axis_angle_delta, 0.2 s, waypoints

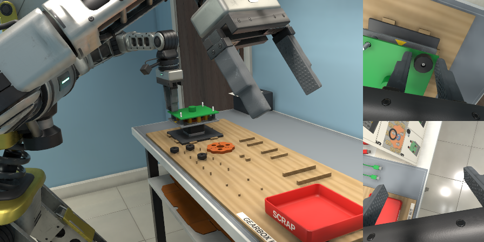R 470 -514 289, 37 -41 -83, -74 -67 0, 110. L 373 250 106, 0 0 -100, -35 94 0, 34. Base. Camera 328 -906 378, 6 96 -27, 99 -8 -8

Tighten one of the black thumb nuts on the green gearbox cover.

right position: 0.0 0.0 0.0; rotation: 0.52 0.54 0.67 0.2
left position: 0.0 0.0 0.1; rotation: 0.00 0.00 1.00 30.0
